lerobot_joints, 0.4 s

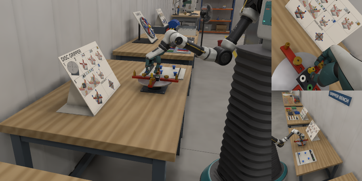R joints 25 3 92 -1 -76 7, 574 -259 932, 4 1 -100, 99 -12 4, 11, tips 15 29 124, 16 65 125, 7 45 65, -10 42 58, -22 41 52. Torso joints 412. Base. Camera 1010 991 1327, -25 -90 -36, -97 26 1
{"j1.pos": 24.6, "j2.pos": 2.8, "j3.pos": 91.5, "j4.pos": -1.2, "j5.pos": -76.3, "j6.pos": 6.9, "grip.pos": 12, "thumb_x.pos": 14.9, "thumb_y.pos": 28.7, "thumb_z.pos": 123.9, "index_x.pos": 16.0, "index_y.pos": 65.0, "index_z.pos": 125.2, "middle_x.pos": 6.8, "middle_y.pos": 45.1, "middle_z.pos": 65.3, "ring_x.pos": -10.1, "ring_y.pos": 41.6, "ring_z.pos": 58.2, "little_x.pos": -22.0, "little_y.pos": 40.8, "little_z.pos": 52.4, "t1.pos": 411.9, "forward.pos": 0.0, "left.pos": 0.0, "turn_left.pos": 0.0}

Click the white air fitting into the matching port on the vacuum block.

{"j1.pos": 22.9, "j2.pos": 18.2, "j3.pos": 97.4, "j4.pos": 13.6, "j5.pos": -80.8, "j6.pos": 8.8, "grip.pos": 13, "thumb_x.pos": 14.9, "thumb_y.pos": 26.8, "thumb_z.pos": 123.8, "index_x.pos": 15.5, "index_y.pos": 66.4, "index_z.pos": 125.0, "middle_x.pos": 5.9, "middle_y.pos": 43.2, "middle_z.pos": 71.9, "ring_x.pos": -10.1, "ring_y.pos": 40.1, "ring_z.pos": 66.0, "little_x.pos": -21.1, "little_y.pos": 39.8, "little_z.pos": 58.4, "t1.pos": 412.0, "forward.pos": 0.0, "left.pos": 0.0, "turn_left.pos": 0.0}
